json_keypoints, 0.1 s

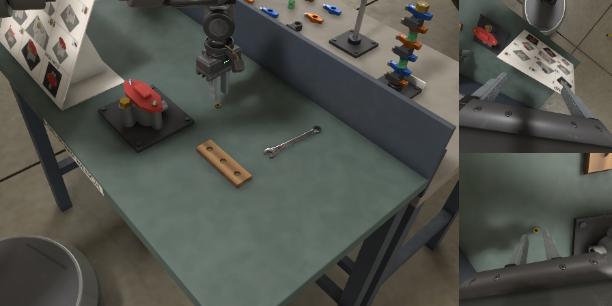R 555 -446 49, 0 0 -100, -97 26 0, 30. L 457 -8 447, 0 0 -100, 0 100 0, 110. Base. Camera -260 -934 803, 61 34 -72, 50 -86 2
{"right": {"points": [554.6, -446.4, 168.7, 579.1, -452.6, 48.8, 531.1, -439.8, 48.6]}, "left": {"points": [457.2, -8.4, 566.9, 457.1, 56.7, 446.9, 457.1, -73.3, 446.9]}, "base": [0.0, 0.0, 0.000]}

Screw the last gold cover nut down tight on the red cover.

{"right": {"points": [553.8, -446.0, 158.4, 577.8, -453.8, 38.5, 530.8, -437.9, 38.3]}, "left": {"points": [457.2, -8.2, 566.8, 457.2, 56.8, 446.8, 457.2, -73.2, 446.8]}, "base": [-0.1, 0.0, 0.000]}
